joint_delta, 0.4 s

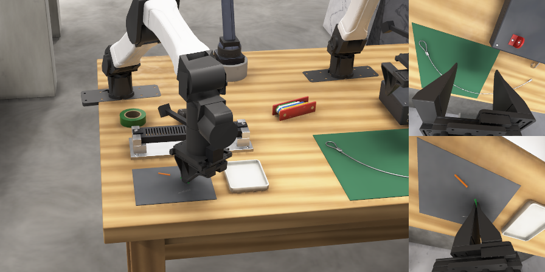R joints 13 53 53 75 90 -17, 490 -219 14, -1 -1 -100, -50 87 0, 2. L joints 0 27 72 83 89 1, 399 294 120, -3 -2 -100, -1 100 -2, 75. Camera 1625 -446 788, -84 20 -50, 22 98 1

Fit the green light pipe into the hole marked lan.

R502500496508501481499
